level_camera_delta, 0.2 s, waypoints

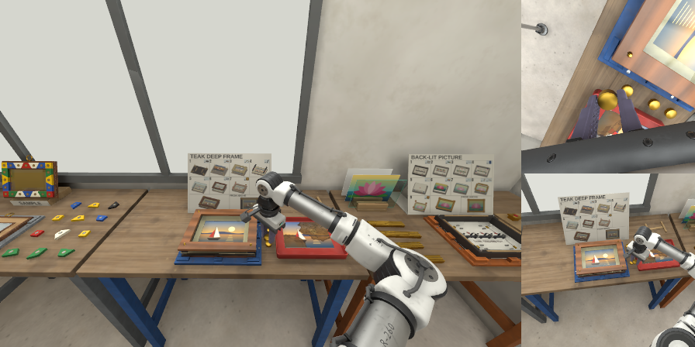R 26 528 449, 0 100 -1, -67 0 74, 26. Base. Camera 631, 0 51 86, 100 0 0

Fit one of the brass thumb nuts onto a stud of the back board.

R478486501500441500495 B500500500
